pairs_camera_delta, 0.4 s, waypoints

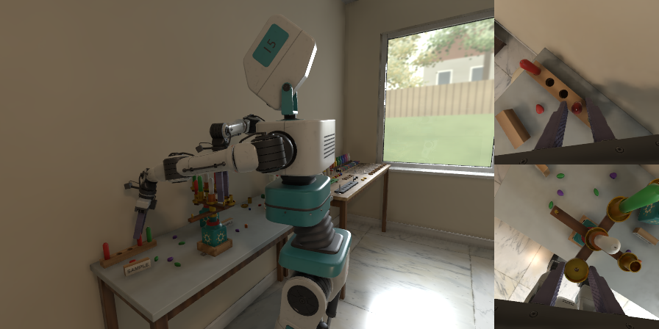R -94 128 1018, 4 99 16, 25 -17 95, 47. L -467 296 1099, -26 96 11, -15 -15 98, 36. Base. Camera 528, -4 -99 -16

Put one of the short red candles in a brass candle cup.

R: position x=+1 y=+21 z=+3 rotation rx=-0.1 ry=+0.0 rz=-0.1 grip=-10 | L: position x=+0 y=+19 z=+2 rotation rx=+0.1 ry=+0.0 rz=+0.1 grip=-21 | base forward=+0 left=+0 turn_left=+0.0
